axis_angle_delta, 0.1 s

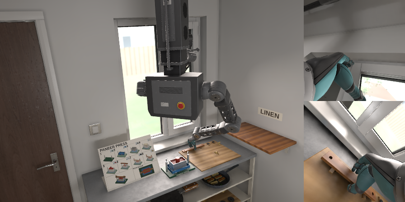R 426 4 31, 16 -14 -98, 64 77 0, 42, tips 15 18 125, 24 75 126, 6 76 125, -10 40 66. L 463 116 970, 85 52 13, 36 -36 -86, 96, tips 15 12 123, 21 -106 124, 4 -106 125, -13 -107 122. Base. Camera -1213 -425 982, 86 42 -28, 42 -90 -7

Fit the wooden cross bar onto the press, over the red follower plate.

right position: 0.0 0.0 0.0; gripper: 2.1; thumb: 0.0 1.2 0.0; index: 0.0 -1.3 0.0; middle: 0.0 -1.2 0.0; ring: 0.0 0.0 0.0
base: 0.0 0.0 0.0
